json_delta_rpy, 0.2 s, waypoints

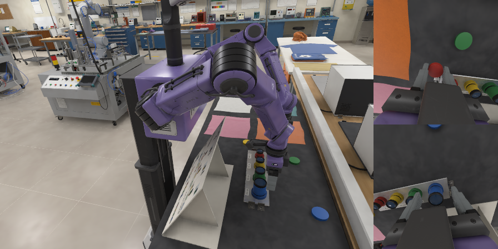R 438 -125 905, 0 0 -100, -1 -100 0, 76. L 480 198 873, 0 0 -100, -1 -100 0, 37. Base. Camera 369 -780 1502, -31 81 -50, 95 31 -7

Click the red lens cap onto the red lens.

{"right": {"position": {"x": 54.6, "y": -11.4, "z": -4.3}}, "left": {"position": {"x": -24.9, "y": -33.6, "z": 9.1}, "rotation": {"roll": 0.0, "pitch": 0.2, "yaw": 0.0}, "grip": 0.33}, "base": {"forward": -0.2, "left": 0.0, "turn_left": 0.0}}
